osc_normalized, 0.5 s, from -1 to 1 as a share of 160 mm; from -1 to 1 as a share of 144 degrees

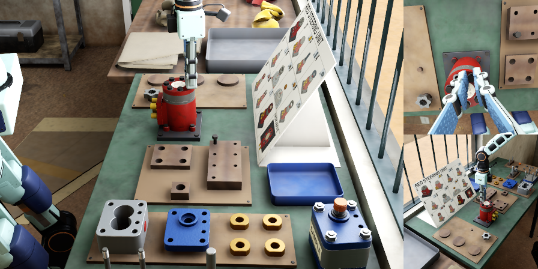R 514 31 969, -1 0 -100, -5 -100 0, 12. Base. Camera 314 -1095 1527, 16 83 -53, 98 -21 -2

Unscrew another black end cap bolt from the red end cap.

[-0.025, 0.030, 0.001, 0.002, -0.001, 0.446, 0.89, 0.000, 0.000, 0.000]
